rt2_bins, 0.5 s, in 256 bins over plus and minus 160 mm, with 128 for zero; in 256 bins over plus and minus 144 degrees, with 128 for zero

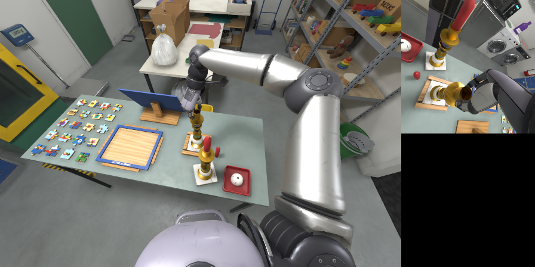R 487 -22 264, 18 -19 -96, -69 67 -26, 17, tips 12 17 105, 12 56 105, 6 37 53, -8 36 46. Base. Head -5 57. Camera 121 -8 679, 55 -5 -83, -9 -100 0

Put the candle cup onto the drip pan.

0 131 127 128 127 128 73 249 128 128 128 128 128 128 128 128 128 128 128 128 128 128 128 128 128
